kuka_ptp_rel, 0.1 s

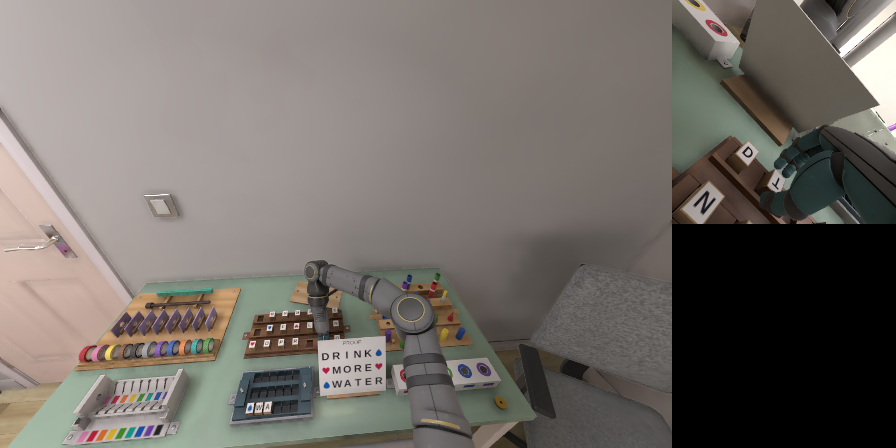R joints 17 80 73 69 -46 103 -130, 436 152 42, -1 0 -100, -100 1 1, 27, tips 12 20 105, 18 59 106, 4 59 106. Torso joints 509. Base. Camera 29 151 723, 84 -8 -53, -9 -100 0

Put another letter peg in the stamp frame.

PTP_REL {A1 0.10, A2 0.30, A3 0.49, A4 0.00, A5 -0.42, A6 0.25, A7 0.23}
GRIP(27.3)
